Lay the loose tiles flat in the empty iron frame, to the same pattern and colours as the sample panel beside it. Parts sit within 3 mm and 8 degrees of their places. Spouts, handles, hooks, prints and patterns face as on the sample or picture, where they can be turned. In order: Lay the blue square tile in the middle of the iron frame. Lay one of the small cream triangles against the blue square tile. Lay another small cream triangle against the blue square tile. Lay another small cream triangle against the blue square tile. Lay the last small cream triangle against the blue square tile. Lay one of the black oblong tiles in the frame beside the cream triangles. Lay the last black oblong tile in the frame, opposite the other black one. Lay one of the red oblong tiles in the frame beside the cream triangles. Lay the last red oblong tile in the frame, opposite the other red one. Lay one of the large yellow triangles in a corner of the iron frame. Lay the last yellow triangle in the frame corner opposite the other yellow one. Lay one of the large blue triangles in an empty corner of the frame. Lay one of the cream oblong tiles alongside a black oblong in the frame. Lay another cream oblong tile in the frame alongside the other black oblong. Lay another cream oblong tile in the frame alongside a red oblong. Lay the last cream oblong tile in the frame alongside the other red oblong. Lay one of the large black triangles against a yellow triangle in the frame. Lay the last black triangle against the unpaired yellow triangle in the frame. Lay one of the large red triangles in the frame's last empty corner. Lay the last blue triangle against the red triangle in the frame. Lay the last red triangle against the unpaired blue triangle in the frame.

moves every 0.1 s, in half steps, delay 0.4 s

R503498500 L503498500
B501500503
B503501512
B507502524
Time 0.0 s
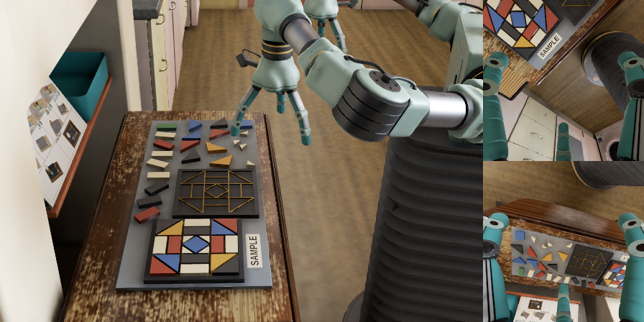C532 R550641604500600500475500403142t500418647i571541647m429541647e587602660 L517645507500600500524500597142t500582647i571459647m429459647e550604448

B510503537
B513503548
B516504558
B518505567
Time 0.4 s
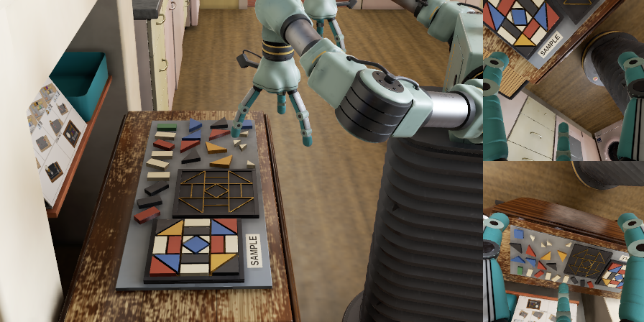C532 R547641602500600500478500402142t500418647i571541647m429541647e582602658 L517645503500600500521500598142t500582647i571459647m429459647e551604445

B520506574
B521507580
B523507584
B523508585
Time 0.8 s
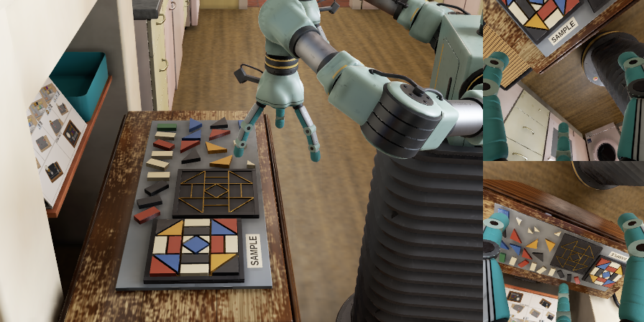C532 R533641585500600500493500400142t500418647i571541647m429541647e559602647 L518645484500600500506500600142t500582647i571459647m429459647e562605431

B523507585
B522507582
B521506578
B519506572
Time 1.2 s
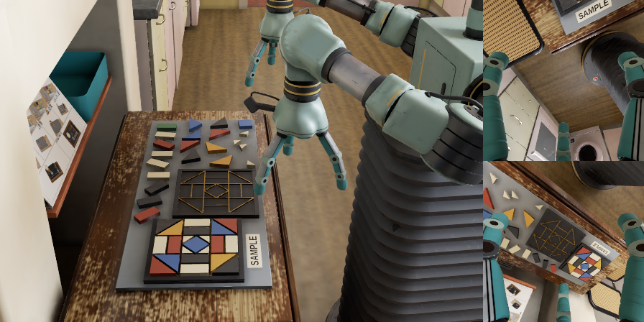C532 R518641557500600500516500401142t500418647i571541647m429541647e529602624 L527645455500600500483500599142t500582647i571459647m429459647e581604414

B517505564
L502496503 B515505555
B512504544
B509502532
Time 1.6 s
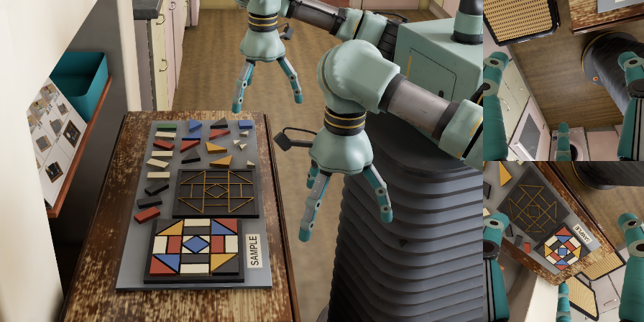C532 R510641528500600500537500407142t500418647i571541647m429541647e506602595 L540645430500600500462500593142t500582647i571459647m429459647e602604402

B505501519
hold
hold
hold
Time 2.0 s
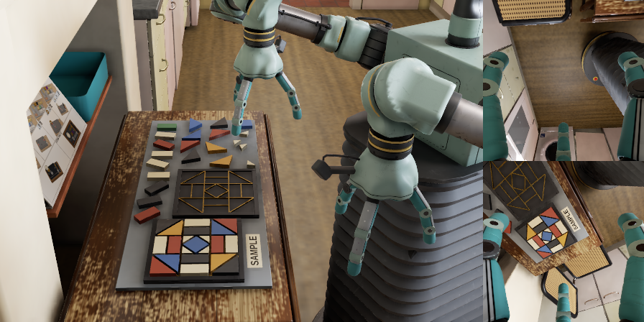C532 R508641510500600501549500413142t500418647i571541647m429541647e496602576 L551645417500600500450500587142t500582647i571459647m429459647e616604397

hold
hold
hold
hold
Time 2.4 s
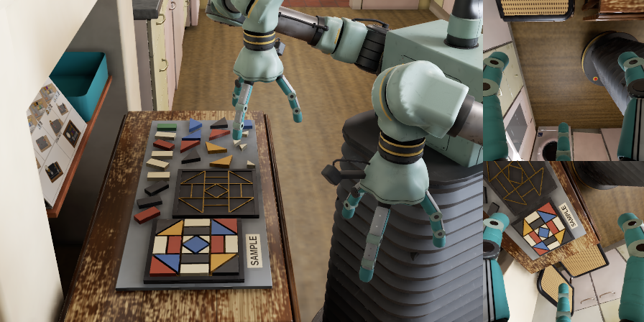C532 R508641509500600500550500414142t500418647i571541647m429541647e495602574 L552645416500600500449500586142t500582647i571459647m429459647e618604397

hold
hold
hold
hold
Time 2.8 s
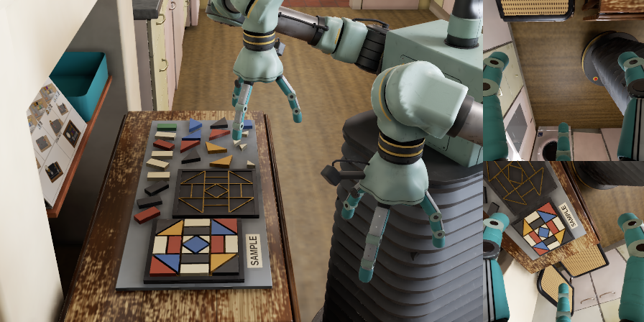C532 R508641508500600500550500414142t500418647i571541647m429541647e495602574 L552645416500600500449500586142t500582647i571459647m429459647e617604397

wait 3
R502504506t500506500i495497500m505497500
R501512509t500512500i490494500m510494500
R502524523500498500500t500511500i490494500m510494500
R500532542500496500500t500509499i491495499m509495499
R498540570500494500500t500506500i491495500m509495500
R499544592500494500500t500505500i490495500m510495500
R499550609500492500500t500506500i490494500m510494500
R501552615500492500500t500507500i490494500m510494500
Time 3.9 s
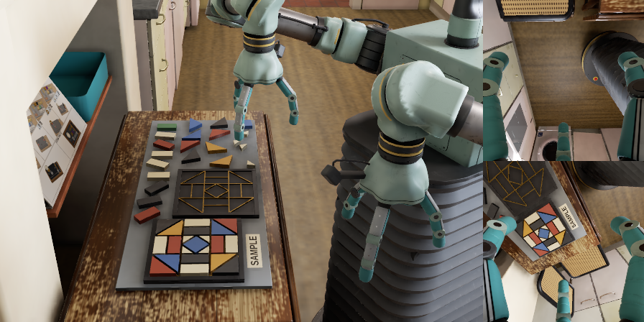C532 R508644510500600500551500414124t500430647i561535647m439535647e494605578 L552645416500600500449500586142t500582647i571459647m429459647e617604397

R500554618500490500500t500508500i490494500m510494500
R499554616500490500500t500508500i490494500m510494500
R499554616500490500500t500508500i490494496m510494496
R499554616500492500500t500508500i490494491m510494491
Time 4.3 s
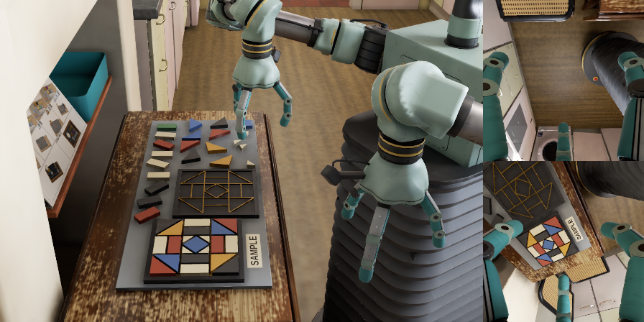C532 R507652526500600500555500416102t500437647i549529647m451529647e494612596 L552645416500600500449500586142t500582647i571459647m429459647e617604397

R499554616502492499500t500508500i490494488m510494488
R499554616502492499500t500511496i496498494m504498494
R501552615502490499500t500512493i497498495m503498495
R501552615501490502500t500512489
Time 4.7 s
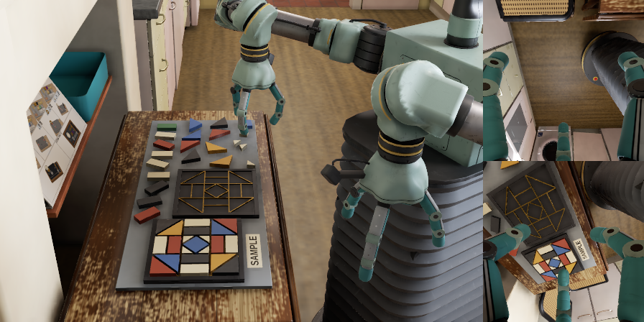C532 R507662547500600500560500420076t500447647i537521645m463521645e501620618 L552645416500600500449500586142t500582647i571459647m429459647e617604397

R501552615501490502500t500506494
R501554615501492502500t500503495
R499554616500492500500t500502497
R498554614500492500500t500502501i497498499m503498499
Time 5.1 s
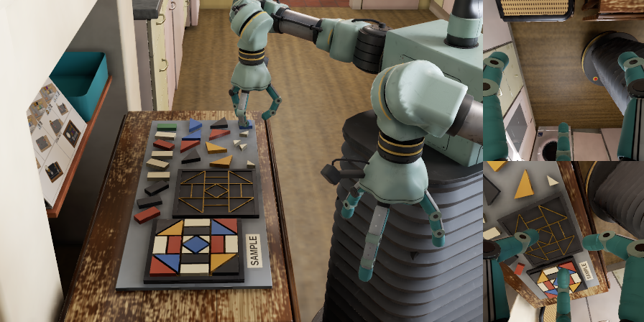C532 R507671565501600500563500422058t500459643i530517636m470517636e511625634 L552645416500600500449500586142t500582647i571459647m429459647e617604397

R498552614500490500500t500499502i500500499m500500499
R500552613501490502500t500501500e598504551
R501552615501490502500t500501497i501501500m499501500e593502541
R501552615501492502500e585502533
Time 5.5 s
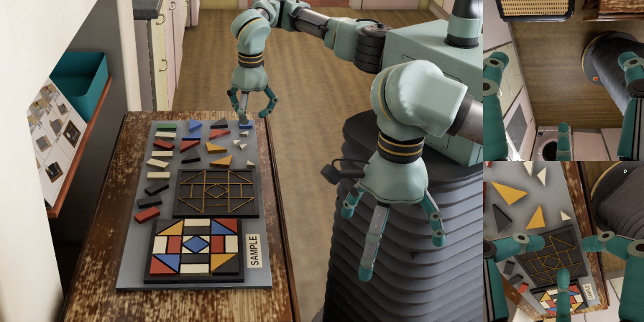C532 R506683588500600500568500427051t500466635i529516634m471516634e535629655 L552645416500600500449500586142t500582647i571459647m429459647e617604397

R501552615501492502500e576500524
R500554613501490502500e566500520
R500554613500490500500e558500515
R500552613500490500500e544500510
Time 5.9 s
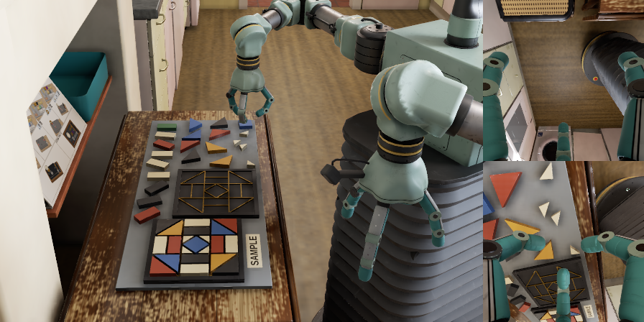C532 R505693609500600500572500431049t500467635i528516633m472516633e553630663 L552645416500600500449500586142t500582647i571459647m429459647e617604397

R500548603501492502500e532500507
R500542586501494502500e523500505
R501534560501496502500e508502501
R502528538e501504502
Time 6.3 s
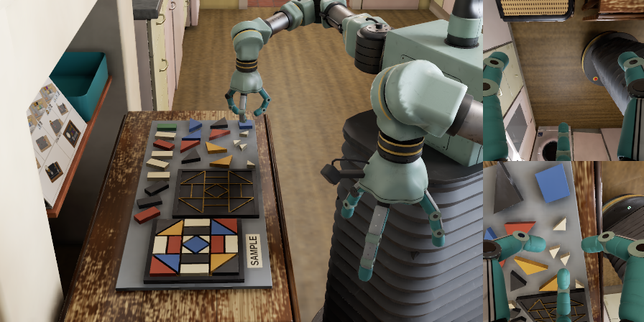C532 R505703629500600499576499435049t500467634i528516633m472516633e565630666 L552645416500600500449500586142t500582647i571459647m429459647e617604397

Re496504501
hold
R502498499
hold
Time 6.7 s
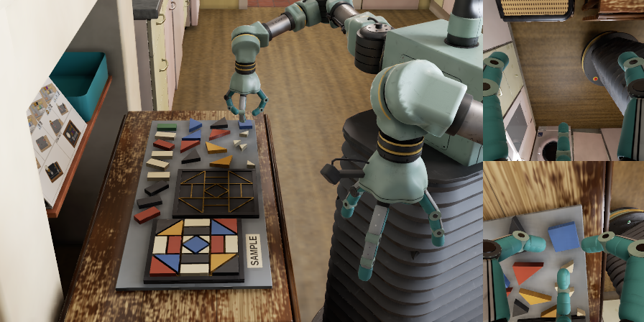C532 R505711644500600499579500438049t500467634i528516633m472516633e568630667 L552645416500600500449500586142t500582647i571459647m429459647e617605397

hold
hold
hold
R503494498
hold
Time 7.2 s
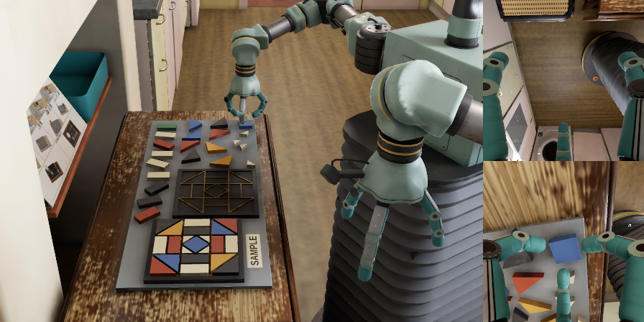C532 R505712645500600500579500438049t500467634i528516633m472516633e568630667 L552645416500600500449500586142t500582647i571459647m429459647e617605397

hold
R503494500
hold
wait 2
R501506494
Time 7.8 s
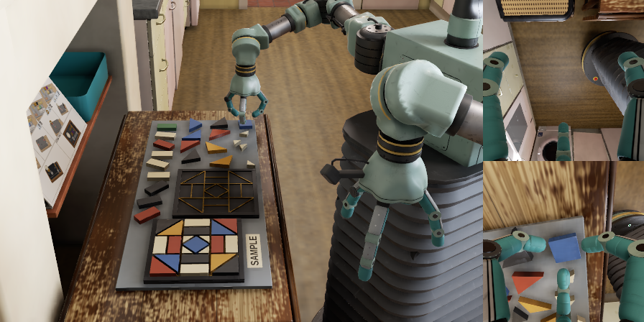C532 R505712645500600500579500438049t500467634i528516633m472516633e568630667 L552645416500600500449500586142t500582647i571459647m429459647e617605397

R500514493500502500500
R500520493
R500516497
R502510499
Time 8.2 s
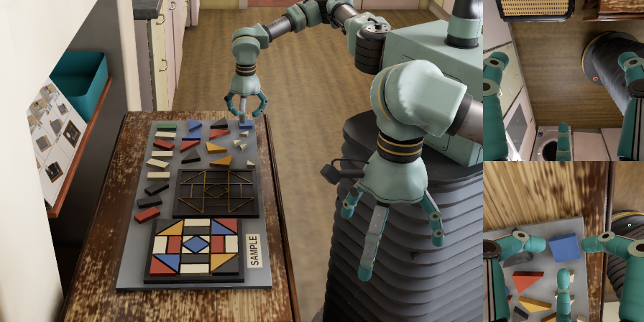C532 R505712645500600500579500438049t500467634i528516633m472516633e568630667 L552645416500600500449500586142t500582647i571459647m429459647e617605397

R502504499
hold
R502498499
hold
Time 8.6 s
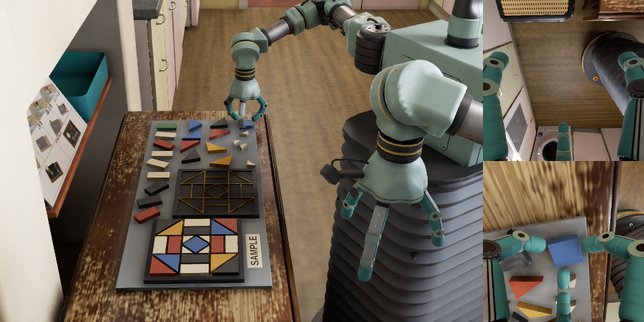C532 R504716644500600500578500438049t500467634i528516633m472516633e566631666 L552645416500600500449500586142t500582647i571459647m429459647e617605397

hold
Rt500505498i496497499m504497499
hold
Rt500504499
Rt500497501i499500500m501500500
Rt500499500i497498498m503498498
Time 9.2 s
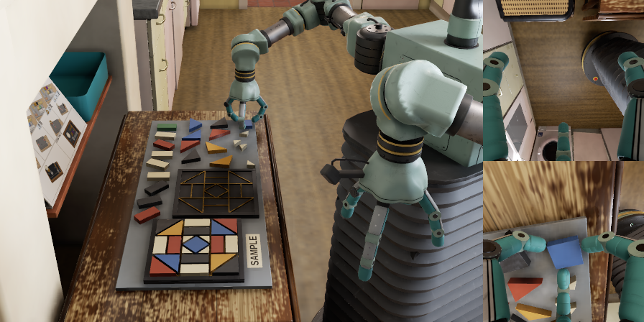C532 R505716644500600500578500438048t500468634i528516633m472516633e566631666 L552645416500600500449500586142t500582647i571459647m429459647e617605397

Rt500501500i495497498m505497498
hold
Rt500502499i495498498
Rm505498498
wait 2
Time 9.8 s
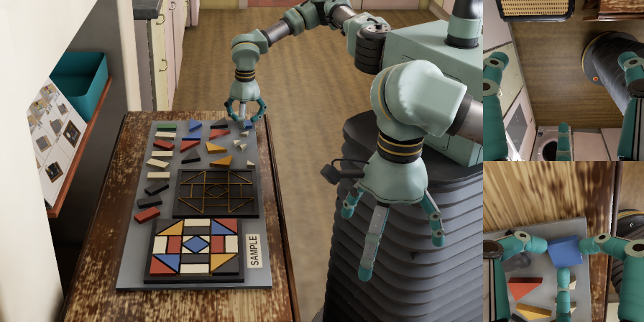C532 R505716644500600500578500438042t500469633i525514632m475514632e566631666 L552645416500600500449500586142t500582647i571459647m429459647e617605397

R502492499i496497498
R502488499
R502478496
R500472490500498500500
R496466471500494500500e490498500
R490466448500488500500e477500495
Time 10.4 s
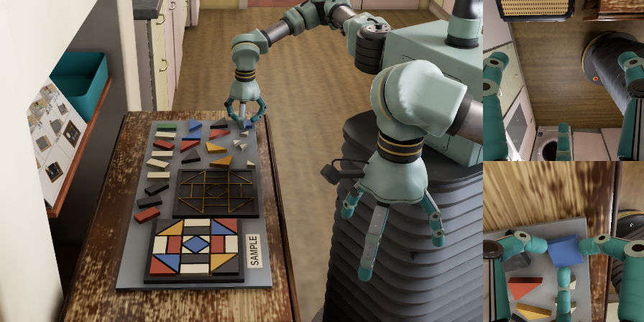C532 R504716644500600500578500438042t500469633i524514632m476514632e566631666 L552645416500600500449500586142t500582647i571459647m429459647e617605397

R484466416500482500500t500503499m503497498e455502493
R478468390500476500500e434500486
R473474369500472500500e409504476
R472482361500470500500
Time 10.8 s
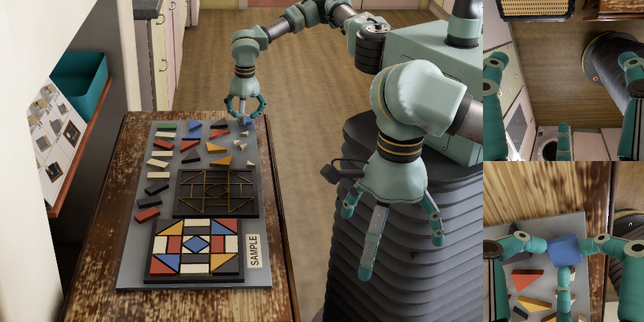C532 R504711641500600500579500439042t500469633i524514632m476514632e566630666 L552645416500600500449500586142t500582647i571459647m429459647e617605397

R471490356500470500500
R474494357500470500500
R472496358500470500500
R472496358500470500500
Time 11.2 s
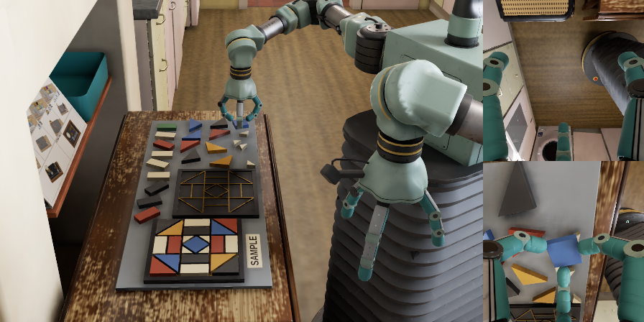C532 R500706622500600500588500452042t500469633i524514632m476514632e552630662 L552645416500600500449500586142t500582647i571459647m429459647e617605397

R471496356498470501500
R472498358498470501500i497497498m502497498
R472500358498470501500e389504390
R472504361500470500500e397502384
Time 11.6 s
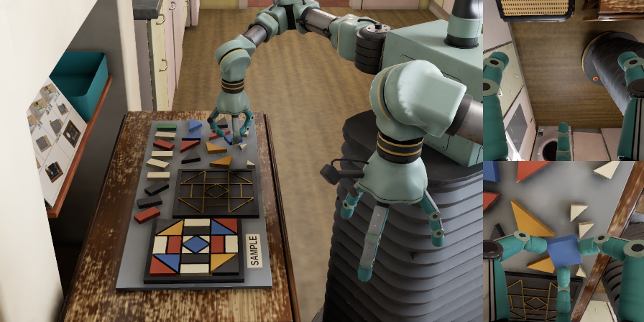C532 R494706596500600501595500469042t500469633i524514632m476514632e530632651 L552645416500600500449500586142t500582647i571459647m429459647e617604397

R475508373500474500500e414502390
R480512394500478500500
R488512425498484501500
R492508454498490501500
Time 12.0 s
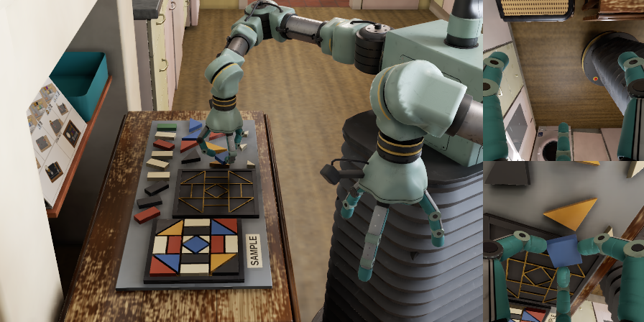C532 R489706571500600500599500487042t500468633i524514632m476514632e510633633 L552645416500600500449500586142t500582647i571459647m429459647e617604397

R498506480t500504498i498497499m502497499
hold
hold
hold
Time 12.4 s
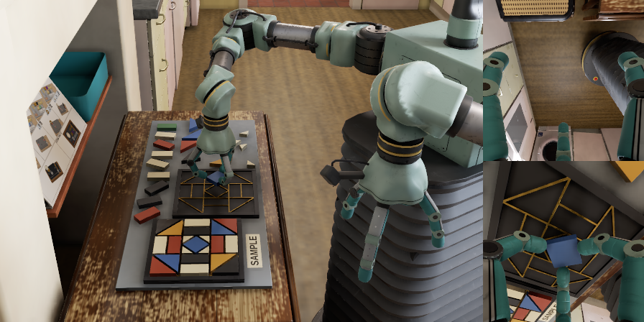C532 R485709553500600501600500500042t500468633i524514632m476513632e501634619 L552645416500600500449500586142t500582647i571459647m429459647e617605397

R501496502
hold
R502496503
R501496504
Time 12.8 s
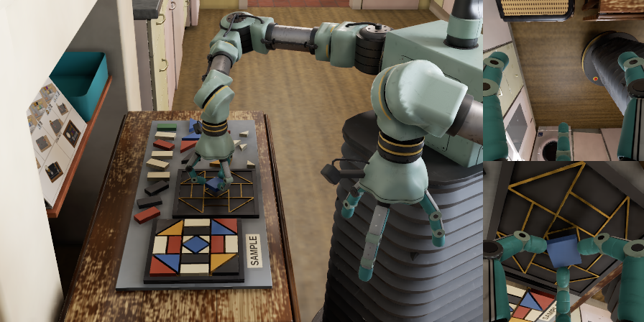C532 R485709551500600500600500501042t500469633i524513632m476513632e501634618 L552645416500600500449500586142t500582647i571459647m429459647e617605397

hold
hold
hold
R503502500500498500500
R504508502
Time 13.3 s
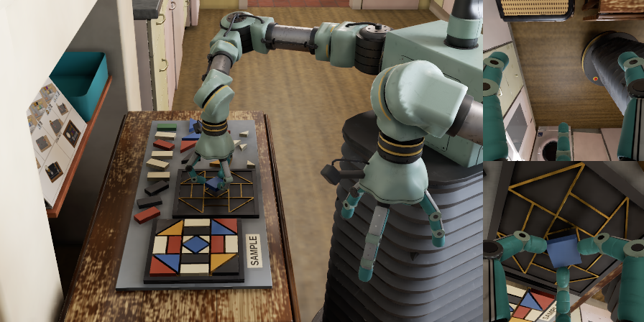C532 R485709551500600500600500501042t500469633i524513632m476513632e501634618 L552645416500600500449500586142t500582647i571459647m429459647e617605397

R504514502
R504516502
R503514500
R503510500
hold
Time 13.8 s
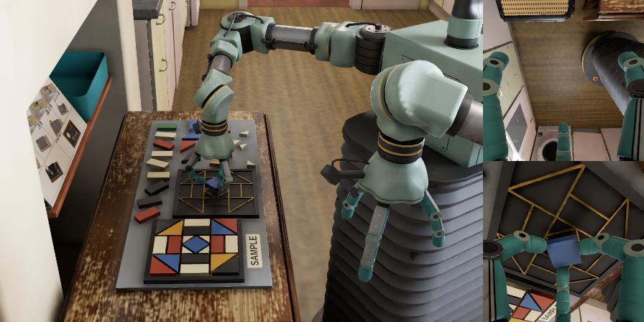C532 R485710552500600500600500502042t500469633i524513632m475513632e501635618 L552645416500600500449500586142t500582647i571459647m429459647e617605397

hold
hold
hold
hold
